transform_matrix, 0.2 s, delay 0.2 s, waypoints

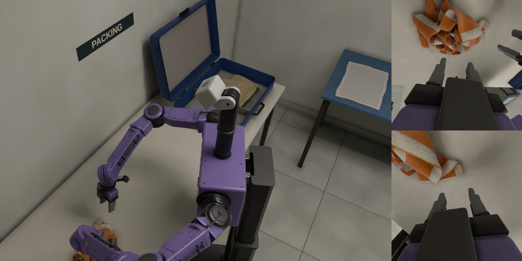R 538 14 114, 11 13 -99, 76 -65 0, 56. L 507 241 172, -4 -36 -93, -14 -92 36, 50. Base. Camera 136 913 1535, 2 -71 -70, -100 -7 5
right matrix: 0.641 0.760 0.106 0.538 0.749 -0.650 0.127 0.014 0.166 -0.002 -0.986 0.114; gripper: 0.056
left matrix: 0.990 -0.136 -0.036 0.507 -0.140 -0.921 -0.363 0.241 0.016 0.364 -0.931 0.172; gripper: 0.050
base: 0.000 0.000 0.000

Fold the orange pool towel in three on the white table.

right matrix: 0.522 0.848 0.095 0.552 0.832 -0.531 0.159 0.021 0.185 -0.004 -0.983 0.093; gripper: 0.054
left matrix: 0.998 0.031 0.052 0.518 0.054 -0.838 -0.544 0.244 0.027 0.545 -0.838 0.157; gripper: 0.044
